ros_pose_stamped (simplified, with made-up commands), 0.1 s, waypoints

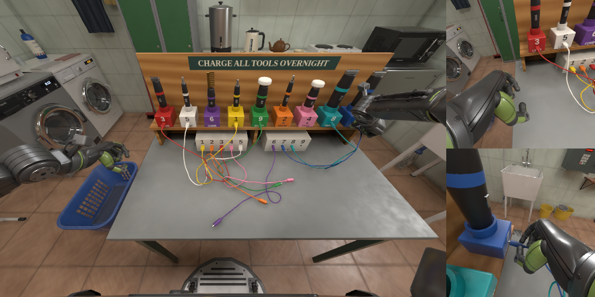R 617 -585 149, 49 -11 -87, -14 -99 5, 0, tips 18 36 106, 18 58 108, 6 44 70, -10 40 62, -21 40 56. L 431 333 146, 16 -44 -88, -96 -28 -3, 17, tips 17 -24 106, 17 -69 108, 7 -43 74, -10 -40 66, -21 -40 59. Base. Head 0 46. Camera 102 1 556, 70 0 -72, 0 -100 0
right_pose: {position: {x: 0.6168, y: -0.5846, z: 0.1486}, orientation: {x: 0.964, y: -0.060, z: 0.256, w: 0.040}}
right_gripper: {position: 0.0002}
right_thumb: {thumb_x: 0.0177, thumb_y: 0.0356, thumb_z: 0.1062}
right_index: {index_x: 0.0184, index_y: 0.0576, index_z: 0.1082}
right_middle: {middle_x: 0.0065, middle_y: 0.0439, middle_z: 0.0701}
right_ring: {ring_x: -0.0097, ring_y: 0.0401, ring_z: 0.0622}
right_little: {little_x: -0.0209, little_y: 0.0400, little_z: 0.0562}
left_pose: {position: {x: 0.4314, y: 0.3332, z: 0.1459}, orientation: {x: 0.775, y: -0.585, z: 0.201, w: 0.132}}
left_gripper: {position: 0.0167}
left_thumb: {thumb_x: 0.0167, thumb_y: -0.0245, thumb_z: 0.1061}
left_index: {index_x: 0.0172, index_y: -0.0689, index_z: 0.1078}
left_middle: {middle_x: 0.0065, middle_y: -0.0434, middle_z: 0.0737}
left_ring: {ring_x: -0.0098, ring_y: -0.0401, ring_z: 0.0658}
left_little: {little_x: -0.0212, little_y: -0.0395, little_z: 0.0592}
base: {forward: 0.0000, left: 0.0000, turn_left: 0.000}
head: {pan: 0.000, tilt: 0.801}

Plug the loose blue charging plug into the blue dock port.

right_pose: {position: {x: 0.6211, y: -0.5842, z: 0.1509}, orientation: {x: 0.964, y: -0.063, z: 0.256, w: 0.040}}
right_gripper: {position: 0.0012}
right_thumb: {thumb_x: 0.0215, thumb_y: 0.0628, thumb_z: 0.0862}
right_index: {index_x: 0.0253, index_y: 0.0307, index_z: 0.0864}
right_middle: {middle_x: 0.0065, middle_y: 0.0440, middle_z: 0.0661}
right_ring: {ring_x: -0.0097, ring_y: 0.0401, ring_z: 0.0592}
right_little: {little_x: -0.0208, little_y: 0.0399, little_z: 0.0536}
left_pose: {position: {x: 0.4318, y: 0.3331, z: 0.1458}, orientation: {x: 0.779, y: -0.580, z: 0.200, w: 0.131}}
left_gripper: {position: 0.0173}
left_thumb: {thumb_x: 0.0163, thumb_y: -0.0239, thumb_z: 0.1069}
left_index: {index_x: 0.0171, index_y: -0.0697, index_z: 0.1077}
left_middle: {middle_x: 0.0066, middle_y: -0.0438, middle_z: 0.0734}
left_ring: {ring_x: -0.0099, ring_y: -0.0401, ring_z: 0.0657}
left_little: {little_x: -0.0209, little_y: -0.0396, little_z: 0.0590}
head: {pan: -0.002, tilt: 0.800}
